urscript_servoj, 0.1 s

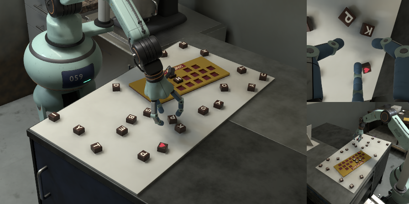R joints 0 46 70 17 53 -6, 658 62 1002, 14 24 -96, 99 -8 12, 58, tips 0 -37 147, 32 19 147, -32 19 147. Torso joints 322. Base. Camera 1744 -713 1962, -69 46 -56, 54 84 3
servoj([-0.0019, 0.8039, 1.2192, 0.3054, 0.9320, -0.1023])
rq_move(151)
set_thumb([0.000, -0.037, 0.147])
set_index([0.032, 0.019, 0.147])
set_middle([-0.032, 0.019, 0.147])
set_torso([0.322])
set_base([0.000, 0.000, 0.0000])

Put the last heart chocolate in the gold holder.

servoj([0.0383, 0.9288, 0.9974, 0.2708, 0.9594, 0.0979])
